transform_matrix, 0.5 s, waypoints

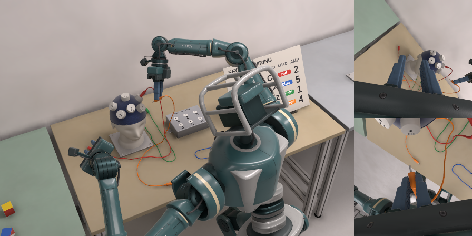R 478 -21 1060, -30 42 -86, 24 -84 -49, 11. L 375 375 1133, 86 -31 -42, -1 -82 57, 27. Base. Camera -547 860 2116, 55 -52 -66, -71 -70 -3
right matrix: 0.923 0.239 -0.301 0.478 0.353 -0.836 0.421 -0.021 -0.151 -0.495 -0.856 1.060; gripper: 0.011
left matrix: 0.518 -0.013 0.855 0.375 0.486 -0.818 -0.307 0.375 0.704 0.575 -0.418 1.133; gripper: 0.027
base: 0.000 0.000 0.000

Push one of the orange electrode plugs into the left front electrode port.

right matrix: 0.948 0.084 -0.307 0.511 0.213 -0.884 0.416 -0.009 -0.237 -0.459 -0.856 1.038; gripper: 0.001
left matrix: 0.518 -0.013 0.855 0.376 0.486 -0.818 -0.308 0.374 0.703 0.575 -0.417 1.133
